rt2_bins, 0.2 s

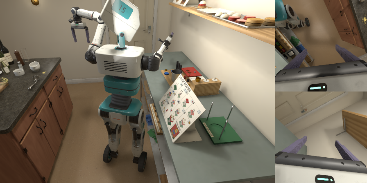R 906 -258 311, 100 -3 3, -5 -56 83, 128. L 329 501 384, 0 0 -100, 0 100 0, 128. Base. Camera -989 -422 835, 79 23 -56, 27 -96 -1

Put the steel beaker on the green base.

0 128 128 128 210 124 129 0 128 128 128 128 128 128 0 128 128 128
